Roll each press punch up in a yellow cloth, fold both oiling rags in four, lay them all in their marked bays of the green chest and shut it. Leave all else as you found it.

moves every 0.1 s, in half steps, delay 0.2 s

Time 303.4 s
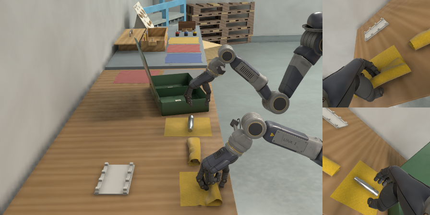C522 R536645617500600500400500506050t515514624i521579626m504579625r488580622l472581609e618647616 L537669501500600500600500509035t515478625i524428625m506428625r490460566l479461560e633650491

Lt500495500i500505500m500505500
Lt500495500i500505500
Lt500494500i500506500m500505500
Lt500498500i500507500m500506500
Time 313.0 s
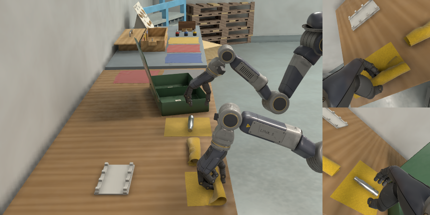C522 R536645617500600500400500506050t515514624i521579626m504579625r488580622l472581609e618647616 L540667501536593502593464506022t515471625i524434626m506433625r490457556l478458551e617637485

hold
L498496503501494488500
L495496504501486474500
L493496503500484468500
L493496503498486470500
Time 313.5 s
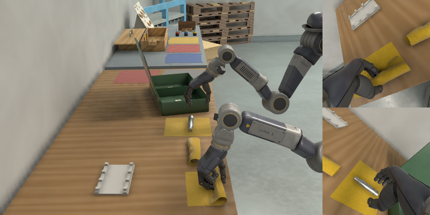C522 R536645616500600500400500506050t515514624i521579626m504579625r488580622l472581609e618647616 L539667501544589505589455511022t515471625i524434626m506433625r490457556l478458551e612634486

L496494502499492483500
hold
L504494501500498500500
hold
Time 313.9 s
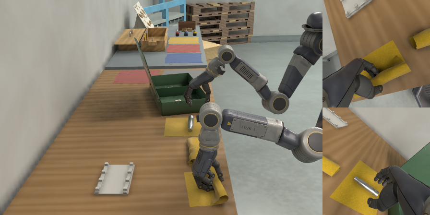C522 R535645617500600500400500506050t515514624i521579626m504579625r488580622l472581609e618647616 L539667502556582508581443516022t515471625i524434626m506433625r490457556l478458551e605628488

hold
L502494504499502502500m499518493
L503496502499502504500t503472489i498515495m500513495r499501502l500501501
L504496501500500507500t501491496i499504498m500503498r500503503l501502503
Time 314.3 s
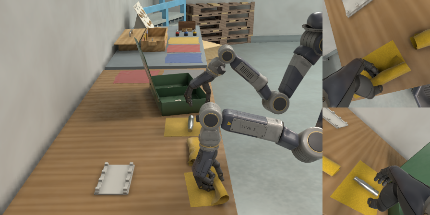C522 R536645616500600500400500506050t515514624i521579626m504579625r488580622l472581609e618647616 L539667501556582508581443517022t515471625i524434626m506433625r490457556l478458551e606629488

L503494502499498509500t500506499i499495499m500496499r500502506l501502507
L503492502499500509500t500509500i499495500m500495500l500501504
L503494502500500507500t500510501i500496500m500496500r500500503l500500502
L503498502499500504500t500505500m500498500r500500502l500500502
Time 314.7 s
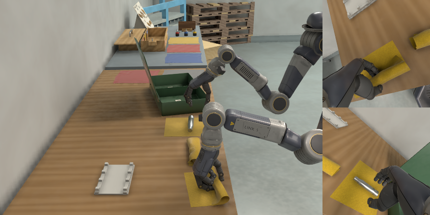C522 R536645616500600500400500506050t515514624i521579626m504579625r488580622l472581609e618647616 L539666502551585508584448517027t515472624i524430625m506430625r490460561l479461556e608631487

L503498502499500504500t500501500i500499500r500500502l501501502
L504498501499500504500r500500502l500500502
Li500501500r500500502
Lr500500502l500500501
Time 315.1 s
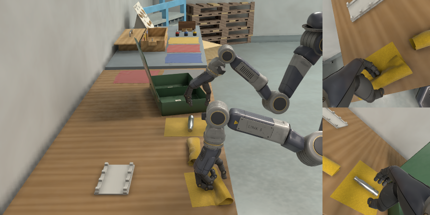C522 R536645617500600500400500506050t515514624i521579626m504579625r488580622l472581609e618647616 L539666502548587508586451517037t515479624i524427626m506427625r490460564l479461558e610632486

hold
hold
L503498502501500503500
L503498502500502507500
L504498501499504512500
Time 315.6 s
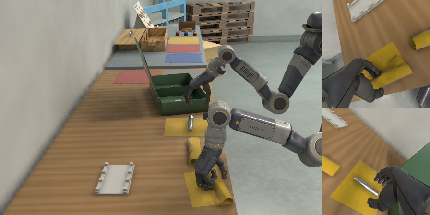C522 R536645617500600500400500506050t515514624i521579626m504579625r488580622l472581609e618647616 L539666502547588508586452517037t515479624i524428626m506427625r490460566l478461560e610632486

L506498502497504515500
L508500503498504518500e529518493
L508502503498506521500
L508502503499506523500
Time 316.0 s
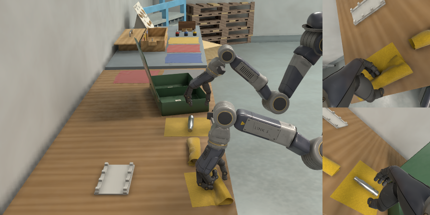C522 R536645617500600500400500506050t515514624i521579626m504579625r488580622l472581609e618647616 L540666502539592506591461515037t515479624i524428626m506427625r490460566l478461560e616636485

L508500503498506525500
L509500501496506524500
L508500503497506522500
L499498502499504516500
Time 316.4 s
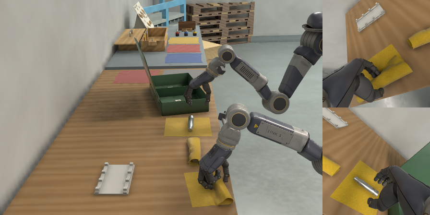C522 R536645617500600500400500506050t515514624i521579626m504579625r488580622l472581609e618647616 L540667502520598502597480511037t515479624i524428626m506427625r490460566l478461560e625643486

L490496501
L486494500
L486492500
L486492500
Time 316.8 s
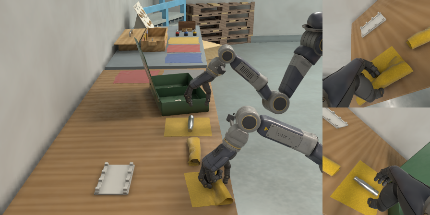C522 R536645617500600500400500506050t515514624i521579626m504579625r488580622l472581609e618647616 L539667501513599501599487509037t515479624i524428626m506427625r490460566l478461560e627644487

L486494500t500499500
L487496501t500498500
L488498499
L488496499
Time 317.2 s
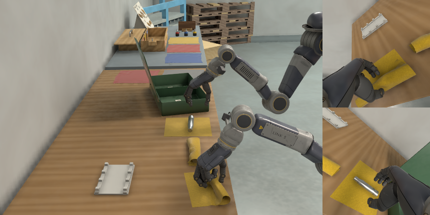C522 R536645617500600500400500506050t515514624i521579626m504579625r488580622l472581609e618647616 L535666501514599501599486509037t515480624i524428626m506427625r490460566l478461560e624642486

L490496501
L493498500
L494498501t500498500
L497498501
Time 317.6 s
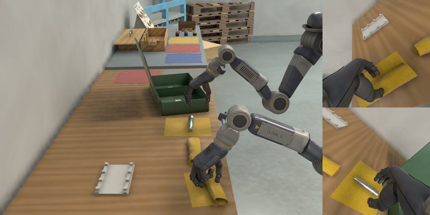C522 R536645617500600500400500506050t515514624i521579626m504579625r488580622l472581609e618647616 L532665501514599501599486509037t515480625i524428626m506427625r490460566l478461560e622641486

L497498501t500496499
hold
hold
Lt500496500
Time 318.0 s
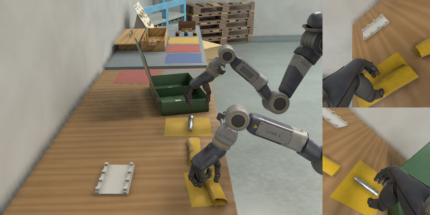C522 R536645617500600500400500506050t515514624i521579626m504579625r488580622l472581609e618647616 L532665501514599501599486509038t515480624i524428626m506427625r490460566l478461560e621640486

Lt500496500
hold
L497500501
L493500500
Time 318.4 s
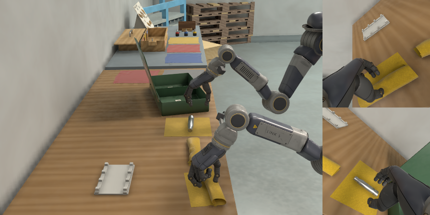C522 R536645617500600500400500506050t515514624i521579626m504579625r488580622l472581609e618647616 L531665501514599501599486509037t515479624i524428626m506427625r490460566l478461560e621640486

L488500499t501496499
L486500500
L486502500
L486504500t501497500
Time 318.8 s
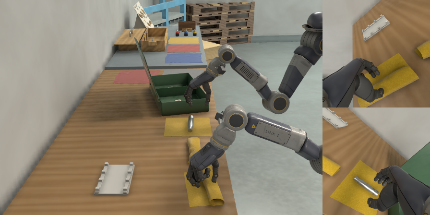C522 R536645617500600500400500506050t515514624i521579626m504579625r488580622l472581609e618647616 L529664500513599501599486509036t515478624i524428626m506427625r490460566l478461560e619639486

L488504499
L488506499
L490506501
L494506501
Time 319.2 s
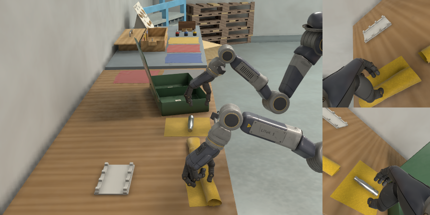C522 R536645617500600500400500506050t515514624i521579626m504579625r488580622l472581609e618647616 L526664500514599501599486509035t515478624i524428626m506427625r490460566l478461560e616637486

L497506501t501497500
L497508501
hold
hold
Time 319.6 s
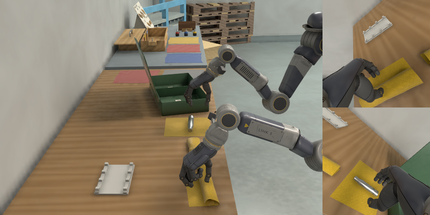C522 R536645617500600500400500506050t515514624i521579626m504579625r488580622l472581609e618647616 L525664500514599501599486509036t515479624i524428626m506427625r490460566l478461560e615636486

hold
L504506501500502500500t502496500e503498495
L504502501
L506498502500504500500
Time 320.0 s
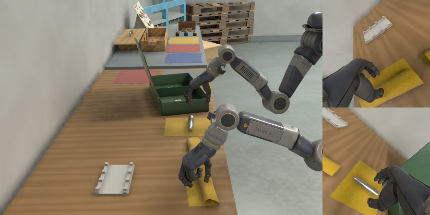C522 R536645617500600500400500506050t515514624i521579626m504579625r488580622l472581609e618647616 L524664500514599501599486509037t515479624i524428626m506427625r490460566l478461560e615636486

L509494504500506500500
L514492504
L516490506501504503500t500502500
L519492503t499503500
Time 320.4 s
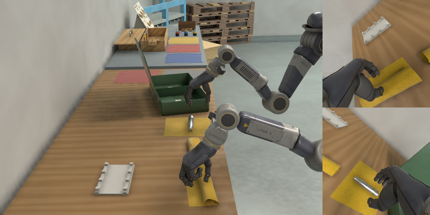C522 R535645617500600500400501506050t515514624i521579626m504579625r488580622l472581609e618647616 L525663500514599501599486506033t516476624i524428626m506427625r490460566l478461560e616636485

L522496503500502500500
L521500504
L519502503
L518504502
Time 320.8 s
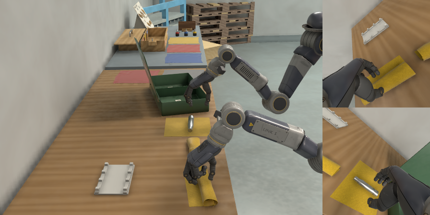C522 R536645617500600500400500506050t515514624i521579626m504579625r488580622l472581609e618647616 L529662501513599501599487504036t516478624i524428626m506427625r490460566l478461560e619638485

L515508503
L508514503
L503518502m500501500
L497518501
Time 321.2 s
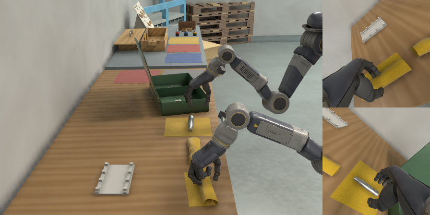C522 R536645617500600500400500506050t515514624i521579626m504579625r488580622l472581609e618647616 L532664501513599501599487504036t515478624i524427626m506427625r490460566l478461560e621640485

L493512500
L490504501
L487494501
L484490502
